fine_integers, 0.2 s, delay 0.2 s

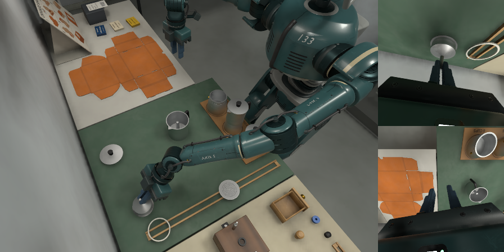R 398 -271 1024, 0 0 -100, -25 97 0, 29. L 741 151 849, 61 1 -79, -2 100 0, 7. Base. Camera 733 475 1674, -26 -51 -82, -89 46 0
39798,-27115,102425,4013,-31154,47,2937,74058,15132,84947,-256,24862,106,719,0,0,0

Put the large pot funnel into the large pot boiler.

39831,-23971,102028,2093,-31225,-3251,6779,71412,14474,88051,-1003,24672,-935,44,-3,-2,-1
